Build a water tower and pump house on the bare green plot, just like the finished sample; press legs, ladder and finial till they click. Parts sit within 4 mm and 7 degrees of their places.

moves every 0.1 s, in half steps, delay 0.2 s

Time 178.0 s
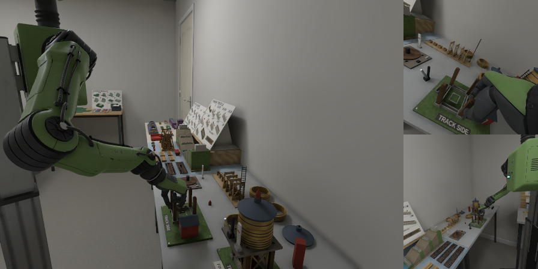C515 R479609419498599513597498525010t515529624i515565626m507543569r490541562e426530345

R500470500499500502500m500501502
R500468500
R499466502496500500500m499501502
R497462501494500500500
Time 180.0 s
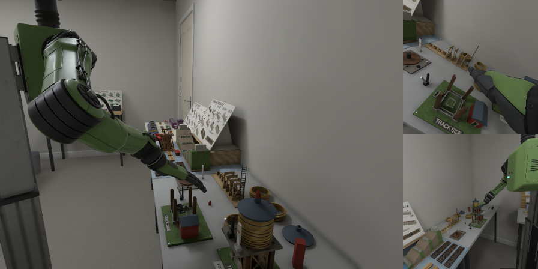C515 R479597419498600509597500526026t559602576i525639602m504646609r482644599e441515343

Rt471457500i498433506m503426456r507413464
Rt473463496i501462497m502468459r506449449
Rt482479494m501494482r502487467
Rt490490497i500496499m500498493
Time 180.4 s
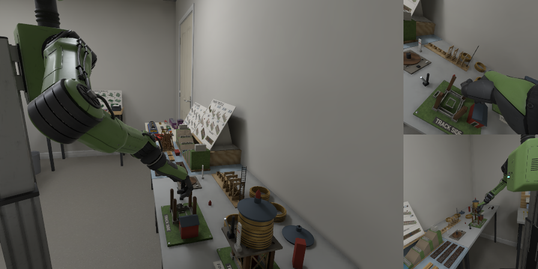C515 R479597419498600509597500526000t531554585i517553626m506545583r490541579e441515343

Rt496498497m500500495r500500495
R504498506501496498500t499500498i500499500
R512494518504490495500t499500498i500499500
R520492532507482492500
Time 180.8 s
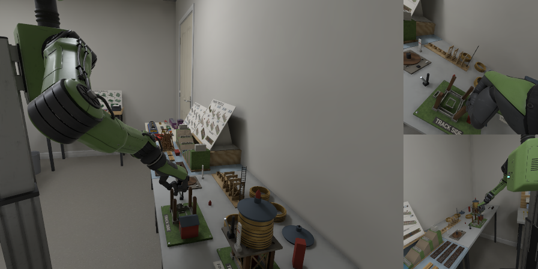C515 R479597419498600509597500526000t523544582i517549625m506543575r490540567e441515344

R525492545510476487500
R529496552511472483500
R531500553511472478500
R527502552511474477500
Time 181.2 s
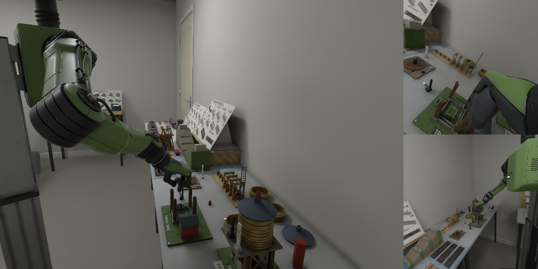C515 R485596428505599516590489541000t522544581i518547624m506544574r490540566e438522345

R524504548511476477500
R519506540510482480500
R514504529508486486500
R508502518504492491500
